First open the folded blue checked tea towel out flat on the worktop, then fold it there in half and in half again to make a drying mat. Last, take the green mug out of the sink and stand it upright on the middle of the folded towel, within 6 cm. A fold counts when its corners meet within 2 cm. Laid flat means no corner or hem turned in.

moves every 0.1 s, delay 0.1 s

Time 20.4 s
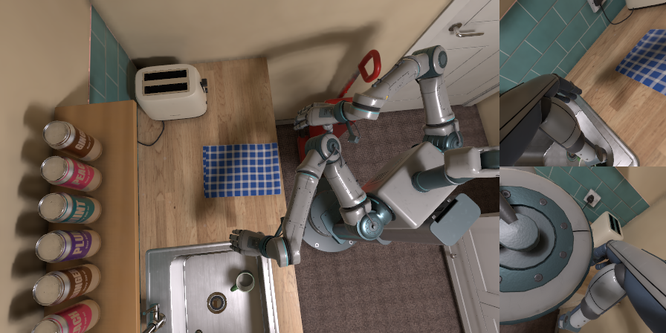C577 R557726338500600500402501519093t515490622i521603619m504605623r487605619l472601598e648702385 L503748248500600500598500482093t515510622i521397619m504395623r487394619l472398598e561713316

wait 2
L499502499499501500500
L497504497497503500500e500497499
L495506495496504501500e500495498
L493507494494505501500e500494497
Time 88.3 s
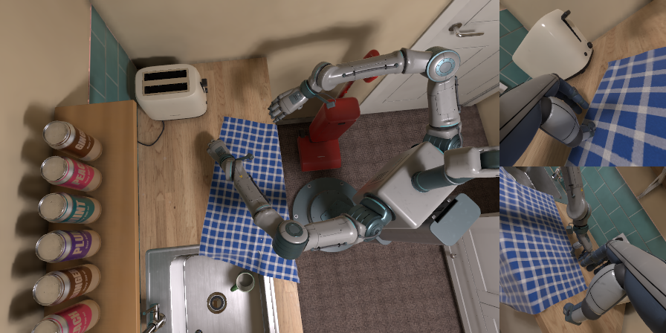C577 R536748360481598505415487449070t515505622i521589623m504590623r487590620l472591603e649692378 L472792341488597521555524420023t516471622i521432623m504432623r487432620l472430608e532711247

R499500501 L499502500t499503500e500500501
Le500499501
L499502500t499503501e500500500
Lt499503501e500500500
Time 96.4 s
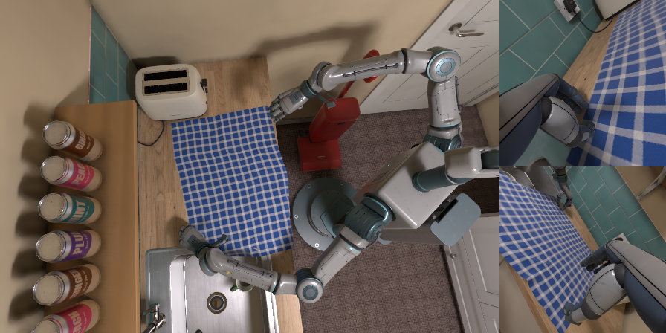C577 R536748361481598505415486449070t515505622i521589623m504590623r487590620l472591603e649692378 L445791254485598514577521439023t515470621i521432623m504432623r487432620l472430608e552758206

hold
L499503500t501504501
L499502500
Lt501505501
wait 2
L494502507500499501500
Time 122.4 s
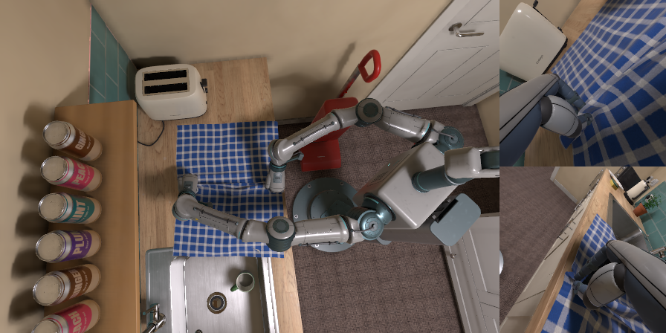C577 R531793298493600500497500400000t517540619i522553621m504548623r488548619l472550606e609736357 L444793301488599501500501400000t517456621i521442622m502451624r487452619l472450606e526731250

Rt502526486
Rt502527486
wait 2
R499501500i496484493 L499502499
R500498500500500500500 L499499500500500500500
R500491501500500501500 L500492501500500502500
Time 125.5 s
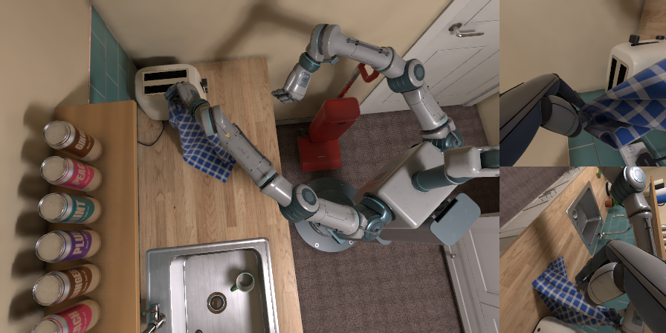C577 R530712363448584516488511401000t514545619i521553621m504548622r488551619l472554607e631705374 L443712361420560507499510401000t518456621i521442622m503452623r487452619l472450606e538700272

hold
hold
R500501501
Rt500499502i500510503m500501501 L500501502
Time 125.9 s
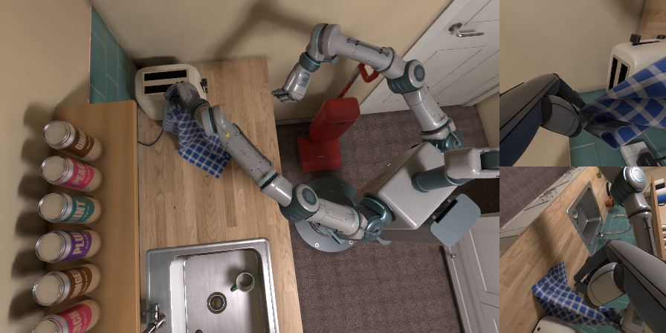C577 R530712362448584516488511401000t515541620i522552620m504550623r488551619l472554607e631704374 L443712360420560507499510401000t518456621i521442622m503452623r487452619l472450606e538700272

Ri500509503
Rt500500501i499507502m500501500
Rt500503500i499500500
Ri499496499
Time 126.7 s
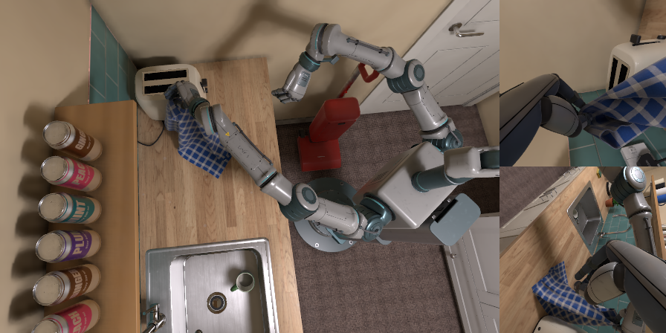C577 R530712362448584516488511401000t515543622i521557621m504552623r488551619l472554607e631704374 L443712361420560507499510401000t518456621i521442622m503452623r487452619l472450606e538701273

Rt500499500i500498499
Ri500496499
Ri500497499
Ri500504501
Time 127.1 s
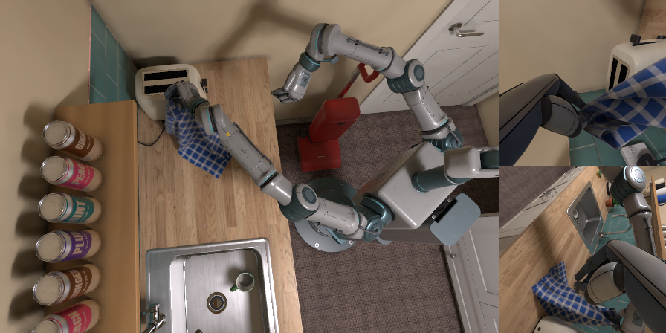C577 R530712362448584516488511401000t514542622i521555621m504552623r488551619l472554607e631704374 L443712361420560507499510401000t518456621i521442622m503452623r487452619l472450606e538701273

Rt501501500i500501500
Rt502513494i499494498m501496498
Rt504524487i499486495m501492496
Rt505529482i499483493m501491495
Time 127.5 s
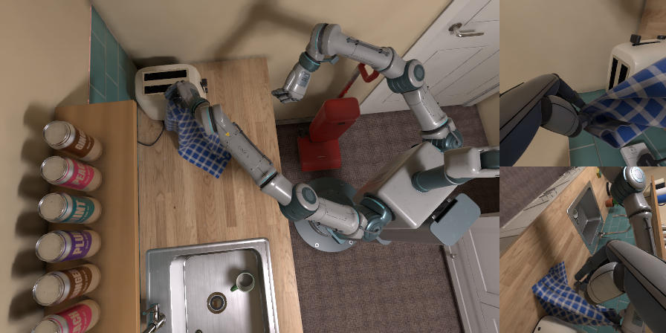C577 R530712362448584516488511401000t515543621i521555621m504551623r488551619l472554607e631704374 L443712361420560507499510401000t518456621i521442622m503452623r487452619l472450606e538701273

Rt503519490i499488496m501494497
Rt502509496i500494498m500497499
Rt501499500i503498500m500500501
Rt500498500i502500500m499500500
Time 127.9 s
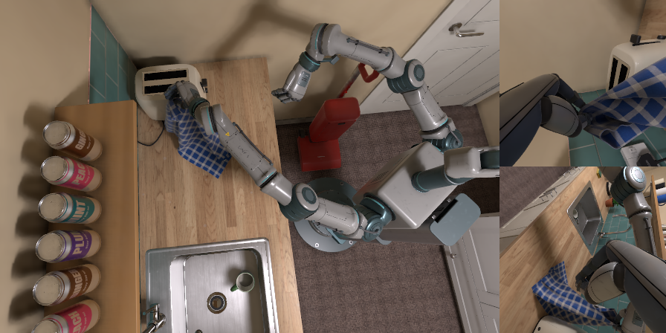C577 R530712362448584516488511401000t515546620i520555621m504550622r488551619l472554607e631704374 L443712361420560507499510401000t518456621i521442622m503452623r487452619l472450606e538701273

Ri501500500
hold
hold
R502505499499499504500r500501500 L509488498
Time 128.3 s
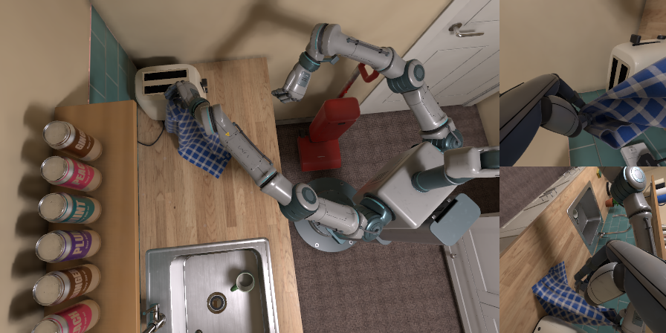C577 R530712362448584516488511401000t515544620i522555621m503550622r488551619l472554607e631704374 L443712361420560507499510401000t518456621i521442622m503452623r487452619l472450606e538701273

R506511498499498507500t499492503i500507502m500509503r499509502l498508501 L518476495500500501500
R509513499498497509500t499473505i501523503m498530504r498528504l496524500 L523470495500500502500
R510512499498497509500t499453503i500540500m499547502r500541502l499541494 L524471495499499503500
R507514498499497508500t501458500i499539497m501538499r501540498 L522473495
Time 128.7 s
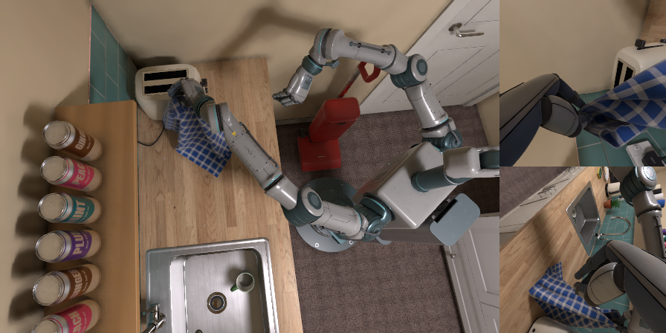C577 R532716362440579514489509401010t514536623i522562623m503559625r487561622l470562608e637708382 L448704359419558507498510401000t518456621i521442622m503452623r487452619l472450606e541695268

R506514497499497508500t501471497r501526496 L521474495499500502500
R506514497498497508500t501487497m502512497r500514497l502510496 L522475495499500502500
R508514498498497509500l501506497 L524474495500500502500
R509514498499497509500e515523514 L525473496500499502500e512488489
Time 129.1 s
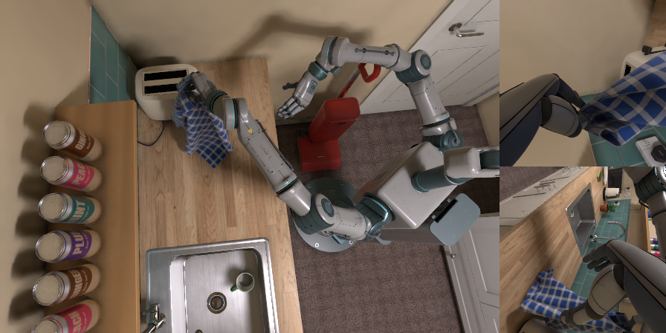C577 R534721360430571510492506400090t515494623i521601620m504598624r487600620l471596601e645715390 L458693357417555506499509400000t518456621i521442622m503452623r487452619l472450606e546687263

R508513498499497509500e513522512 L525474496499499502500
R506514498498497508500 L524476496499500502500
R506515498498496508500 L524476495499500502500
R507515498499496509500 L525476495499499502500
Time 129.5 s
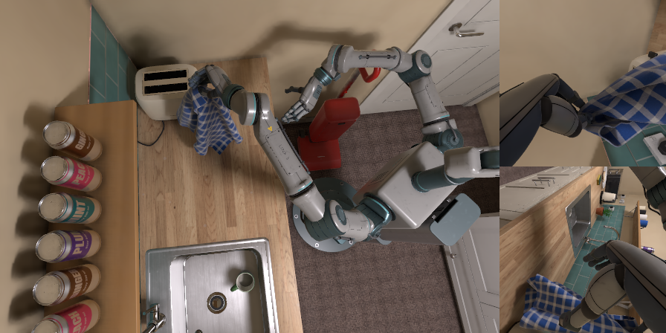C577 R537727359421561505496503400093t515492622i521601620m504603623r487603620l471600599e652724395 L469681355415552505499508400000t518456621i521442622m503452623r487452619l472450606e552682259

R508515498499497509500 L527476495500499502500
R508514498498497509500 L527477496500500502500
R507515498498497509500 L526478496499500502500
R507516497499497509500 L526478496499499502500
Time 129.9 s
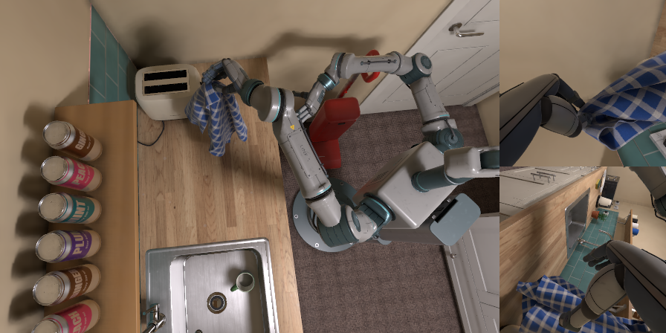C577 R540733358413550500501501400093t515492622i521601620m504603623r487603620l471600599e658733399 L480671352413550504500508400000t518456621i521442622m503452623r487452619l472450606e559677255

R507516497499497508500 L527479495499499502500
R507514498499498506500 L528479495e508496492
R507513498499499504500 L527481496500500501500e500500493
R504509497 L516489497e499501496
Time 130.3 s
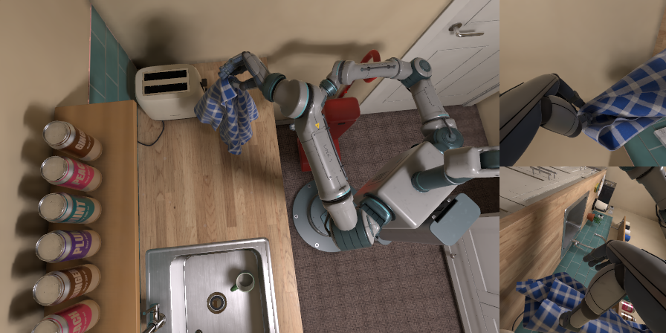C577 R543738357408540496504500400093t515492622i521601620m504603623r487603620l471600599e664742400 L490663350412547503500506400000t518456621i521442622m503452623r487452619l472450606e564674253

R500503499500499500500 L504497499
hold
hold
hold
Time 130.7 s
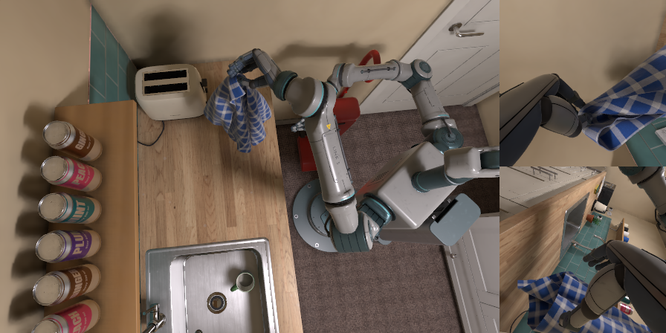C577 R544741356407538495506500400093t515492622i521601620m504603623r487603620l471600599e665744400 L496659349412547503500507400000t518456621i521442622m503452623r487452619l472450606e564674252

hold
hold
hold
hold
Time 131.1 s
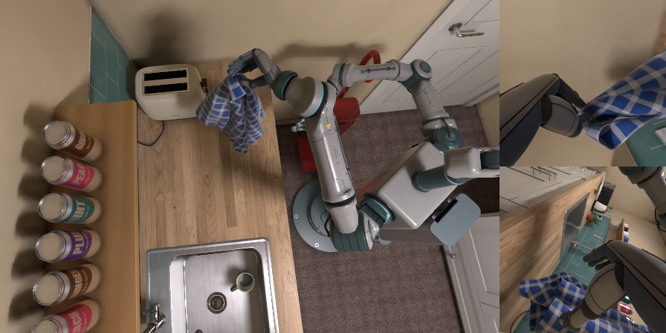C577 R544741356407538495506500400093t515492622i521601620m504603623r487603620l471600599e665744400 L496659349412547503500506400000t518456621i521442622m503452623r487452619l472450606e564674252

hold
hold
hold
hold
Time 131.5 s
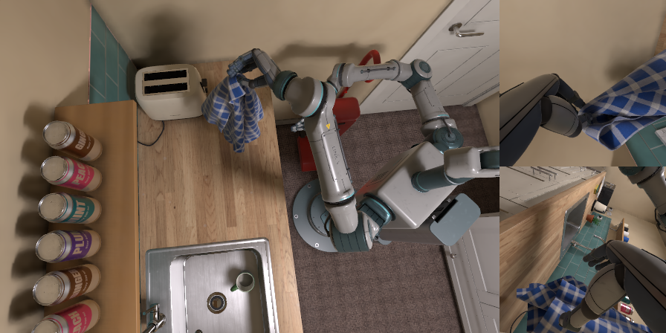C577 R544741356408538495506500400093t515492622i521601620m504603623r487603620l471600599e665744400 L496659349412547503500506400000t518456621i521442622m503452623r487452619l472450606e564674252

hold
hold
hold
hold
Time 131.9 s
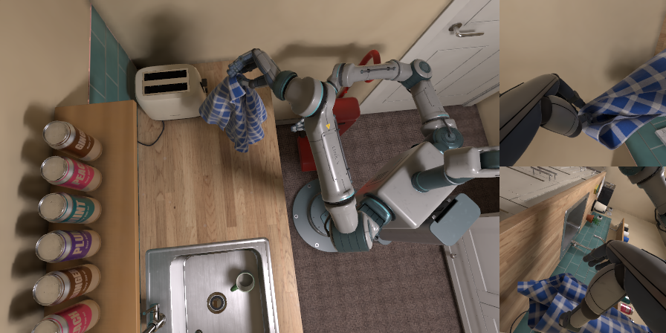C577 R544741356408538495506500400093t515492622i521601620m504603623r487603620l471600599e665744400 L496659349412547503500506400000t518456621i521442622m503452623r487452619l472450606e564674252

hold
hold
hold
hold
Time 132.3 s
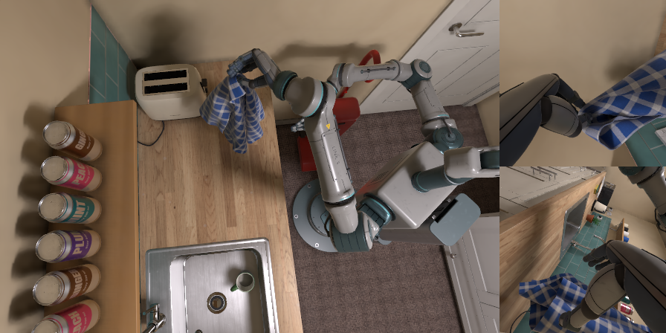C577 R544741356408538495506500400093t515492622i521601620m504603623r487603620l471600599e665744400 L496659349412547503500506400000t518456621i521442622m503452623r487452619l472450606e564674252

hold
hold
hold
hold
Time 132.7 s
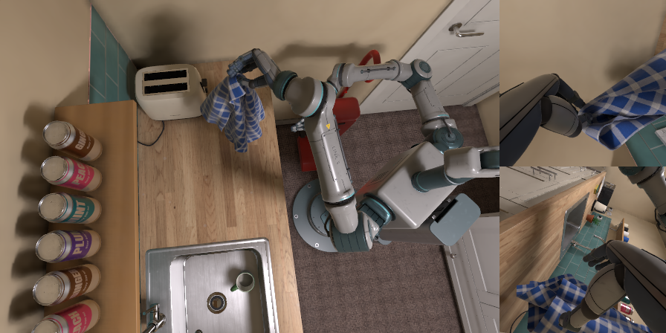C577 R544741356408538495506500400093t515492622i521601620m504603623r487603620l471600599e665744400 L496659349412547503500506400000t518456621i521442622m503452623r487452619l472450606e564674252

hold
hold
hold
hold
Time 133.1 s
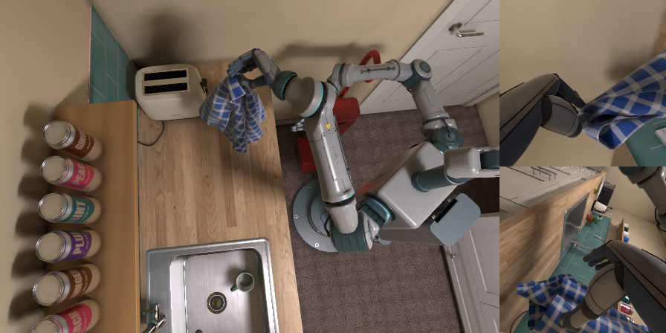C577 R544741356408538495506500400093t515492622i521601620m504603623r487603620l471600599e665744400 L496659349412547503500506400000t518456621i521442622m503452623r487452619l472450606e564674252

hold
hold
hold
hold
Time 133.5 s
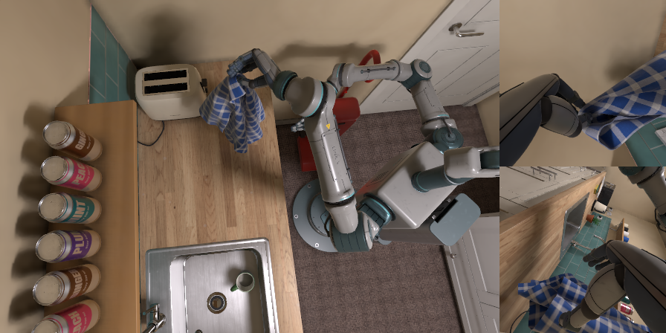C577 R544741356408538495506500400093t515492622i521601620m504603623r487603620l471600599e665744400 L496659349412547503500506400000t518456621i521442622m503452623r487452619l472450606e564674252

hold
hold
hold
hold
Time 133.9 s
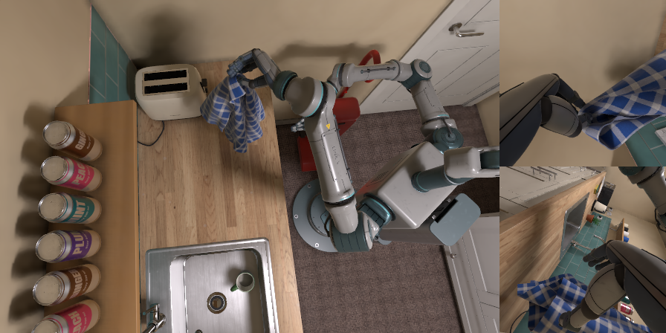C577 R544741356408538495506500400093t515492622i521601620m504603623r487603620l471600599e665744400 L496659349412547503500506400000t518456621i521442622m503452623r487452619l472450606e564674252

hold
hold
R501498500493498503500t500512500i500489503m500488500r500489500l501491504 L501496499500500501500
R503495500486497505500 L503492499500500503500
R503495501483496506500t500511500i500489503m500489500r500489500e501530495 L504490500499500503500
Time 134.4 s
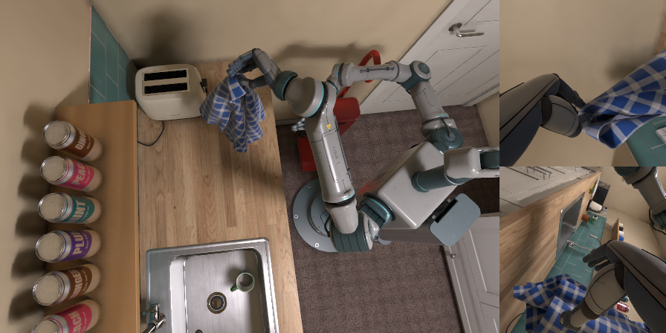C577 R544740356407535490508493401085t515497622i521596621m504597623r487598620l472596601e665746400 L496658349411546503500507400000t518456621i521442622m503452623r487452619l472450606e564674252

R502495501483495507500t500511500i500492501m500490500r500490499l500494502 L504490499499500503500e499500501
R501495501483496507500t500503500m500495500r500496500l500495502 L503490499500500503500e498501500
R500495500483496506500t500502500i500495500m500495500r500496500l500495502 L502491498500500503500
R500496499483495506500t499500500m500497500r500497500 L503490498500500503500
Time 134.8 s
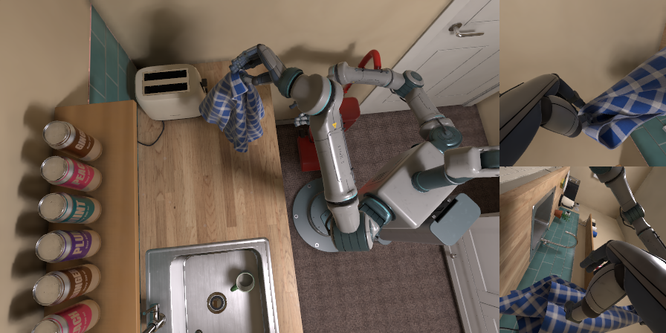C577 R545737356405521477515469406064t515508622i521586623m504586623r487588619l472588604e666759397 L497653349409541503500506400000t518456621i521442622m503452623r487452619l472450606e564674252

R500496499484495507500t500502500m500498500 L504490498499500503500
R500496500484496507500t500503500 L504490499499500503500
R500497500484496506500i500498501m500499500e495518490 L503491499500500503500
R499497499483496506500t500507499i500496500m500497499e495514491 L503490499500500503500e499501501
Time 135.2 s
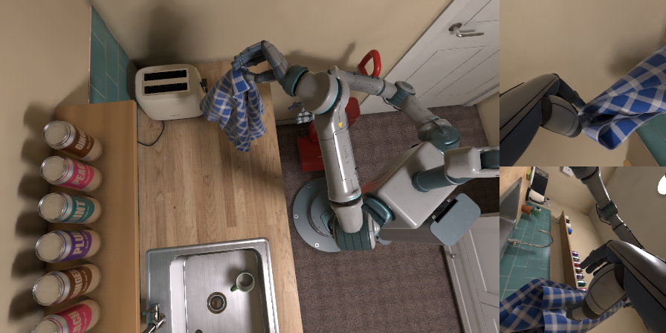C577 R545735355406505468526449418060t515510622i521584623m504584623r487585619l472586605e663770392 L499649348407537502500505400000t518456621i521442622m503452623r487452619l472450606e566673253

R498497499483496506500t500501500i500501500m500500499e493515490 L503490498500500503500e498501501
R497497498483496507500i500502500m500501500 L502491498500500503500e499500501
R497497498483496507500i500503500e489517485 L503491499499500503500e499500501
R497497498484496506500 L503491499499500503500e498501502
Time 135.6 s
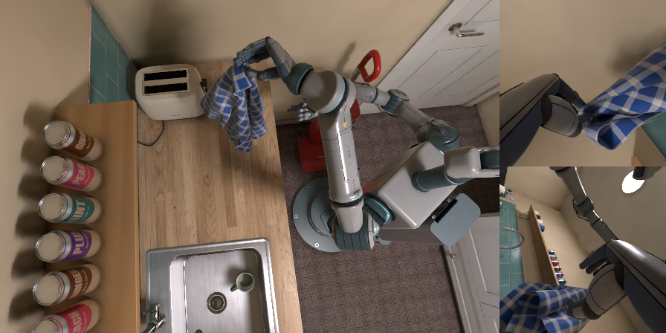C577 R545733355408486463536433435057t515512622i521584623m504584623r487585619l472586605e660777387 L500644347406533502499505400000t518456621i521442622m503452623r487452619l472450606e566674253

R496498499484495506500e487515484 L503490499500500503500e498501502
R496498499483495506500e486516481 L503490498500500504500e498501502
R495498498483496506500 L503490498499500504500e498501502
R495499497483496506500 L503491499499500503500e498501502
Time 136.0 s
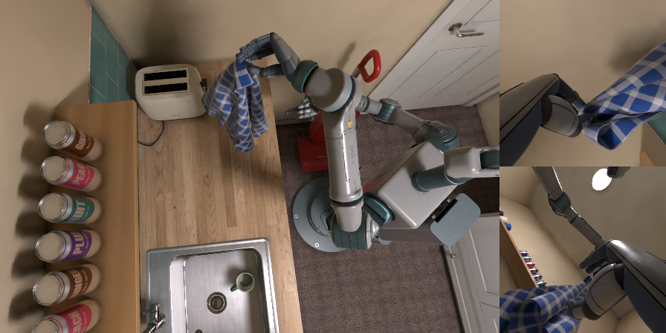C577 R543731354413469462547423456058t515511622i521584623m504585623r487585619l472586605e654784380 L501640347404528502499504400000t518456621i521442622m503452623r487452619l472450606e565674254

R495499498483496507500e484512478 L503491499500500503500e498500502
R494499498483496507500e484507482 L503491499500500503500e498501502
R493498497484496506500 L503490498500500503500e498501503
R493498496484496506500 L503490499500500503500m502510495e498501503
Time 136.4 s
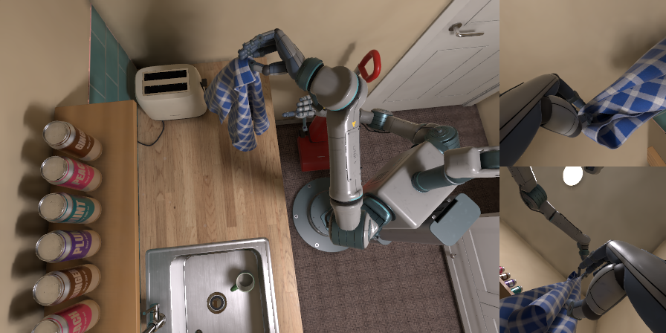C577 R541730354419451467557420480058t515511622i521584623m504585623r487585619l472586605e648789371 L502636347403524502499503400000t518456621i521442622m503452623r487452619l472450606e564674254

R493499497483496506500e483505477 L503491498499500503500e498500503
R493499497483496506500e483502479 L503491498499500503500e498500503
R492499496484496506500e482500478 L503489499500500503500e499500504
R488499495485496506500e479496480 L504486499500500503500e499501507
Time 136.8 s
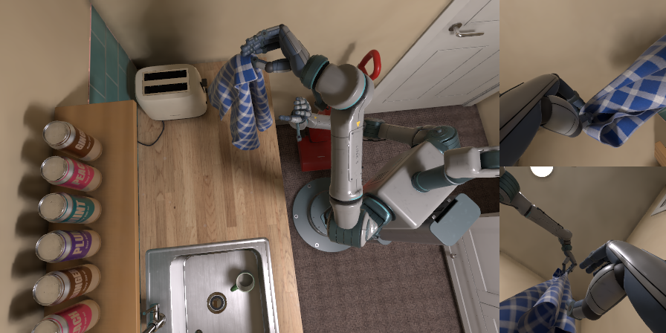C577 R538729353426436477565424503058t515511622i521584623m504585623r487585619l472586605e640791362 L504631346402520502499503400000t519456621i521442622m507451624r487452619l472450606e563675256

R486498496488497504500e479492485 L505485498e499501509
R490498498493498502500e487494492 L503490499500500501500e499500507
R497499499
L501500500
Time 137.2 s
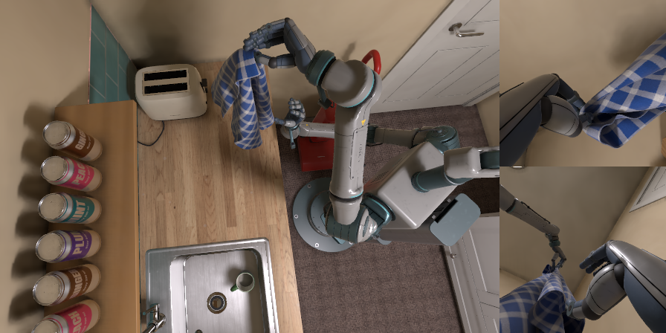C577 R534728352431430484568429517058t515511622i521584623m504585623r487585619l472586605e632789355 L505626345402518502498503400000t519456621i521442622m507451624r487452619l472450606e563675259

hold
hold
hold
hold
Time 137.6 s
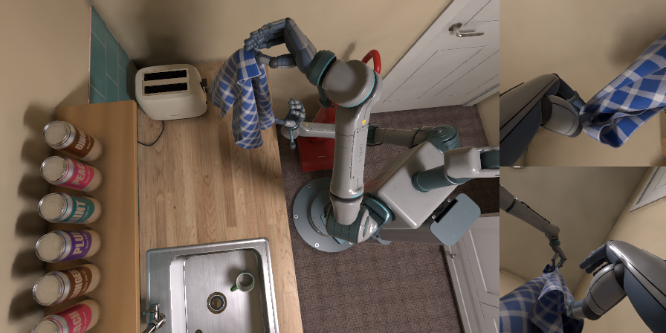C577 R534728352431430483568429517058t515511622i521584623m504585623r487585619l472586605e632789355 L505627345402518502498503400000t519456621i521442622m507451624r487452619l472450606e563675259

L500499500
L500499499
L500499499
hold
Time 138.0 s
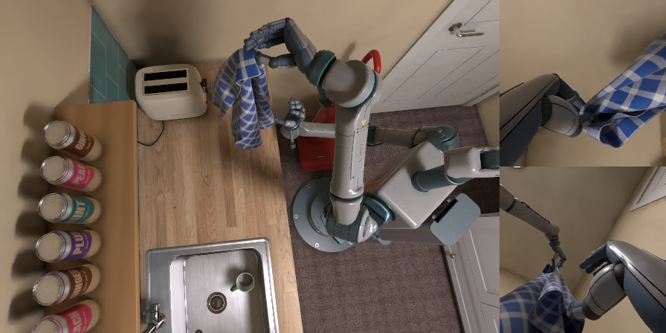C577 R534728352431430483568429517058t515511622i521584623m504585623r487585619l472586605e632789355 L505626345402517502498503400000t519456621i521442622m507451624r487452619l472450606e563675259

hold
hold
hold
hold
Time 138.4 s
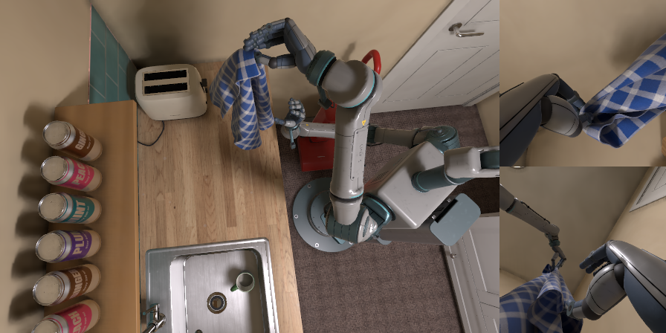C577 R534728352431430483568429517058t515511622i521584623m504585623r487585619l472586605e632789355 L505626345402518502498503400000t519456621i521442622m507451624r487452619l472450606e563675259

hold
hold
hold
hold
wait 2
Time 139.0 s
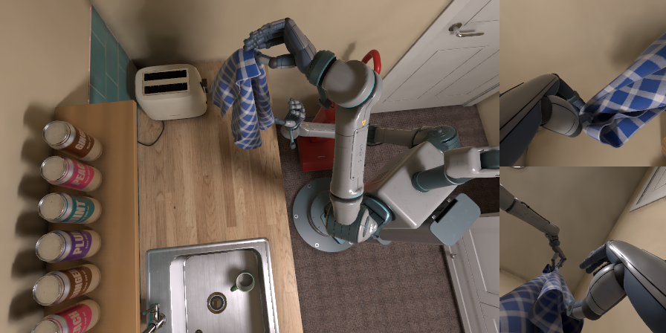C577 R534728352431430483568429517058t515511622i521584623m504585623r487585619l472586605e632789355 L505626345402517502498503400000t519456621i521442622m507451624r487452619l472450606e563675259

hold
hold
R499500500t500501500i500501500m500499500r500499500l500499500
R490498503500503500500t500506500i500492500m500495500r500495500l500496501e491491501
R480497507500506500500e481482502
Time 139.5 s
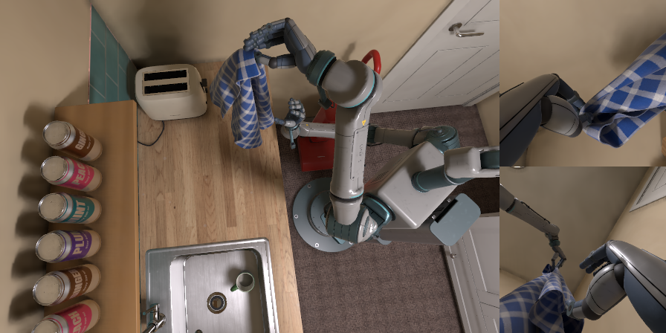C577 R534728352431430483568429517058t515511622i521584623m504584623r487584619l472586605e632789355 L505626345402517502498503400000t519456621i521442622m507451624r487452619l472450606e563675259

R475495507500507500500t500504500m500495500r500495500l500494502e477476501
R474494505500506500500i500500499m500495500r500496500l500499500e476474498
R475491502500506500500i500499500l500498501e476472495
R476489500500506500500t500501500r500498500l500498500e477471493
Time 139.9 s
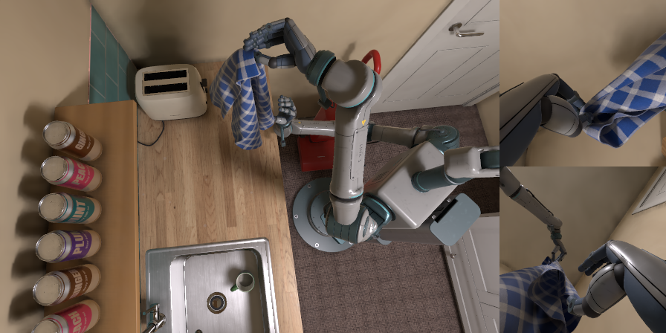C577 R524726355430429490570429511046t515516622i521577623m504579623r487579619l472580607e623779355 L505626345402518502498503400000t519456621i521442622m507451624r487452619l472450606e563675258

R483488497t500502500e484477495
R491487497i500498500m500498500r500493500l500493501e492485501
R495486497t500508498i500494499m500495499r500492500l500492501e497489505
R497485497t500501500i500500499m499500500r500501500l501499500e498491506
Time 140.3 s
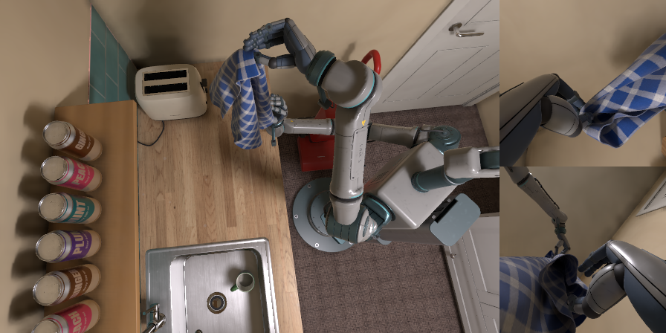C577 R517722354430429493571429507044t515517622i521576623m504576623r487577619l472578607e615769354 L505626345402518502498503400000t519456621i521442622m507451624r487452619l472450606e563675259

R498485497i500502500m500502500l500504499e499492506
R498486498e499492505
R499492499l500501500e500495504
hold
